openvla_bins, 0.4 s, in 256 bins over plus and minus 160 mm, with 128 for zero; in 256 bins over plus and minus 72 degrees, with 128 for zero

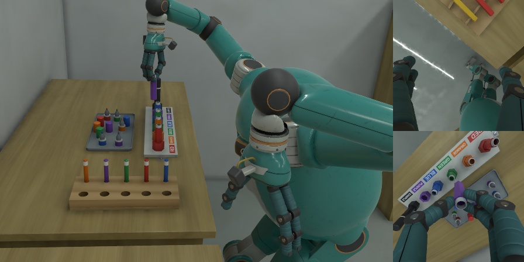R -144 -185 1473, -7 93 36, -50 28 -82, 11, tips 0 -13 145, 12 15 146, -12 13 147. L 105 156 746, -5 91 41, -65 -34 68, 126, tips 0 75 145, 12 -74 147, -12 -74 147. Base. Camera 653, 5 -91 -40

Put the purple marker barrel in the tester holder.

123 114 217 126 154 140 0 128 129 127 128 127 128 128 127 128 128 128 128 128 128 128 255 128 128 128 128 128 128 128 128 128 128 128 128
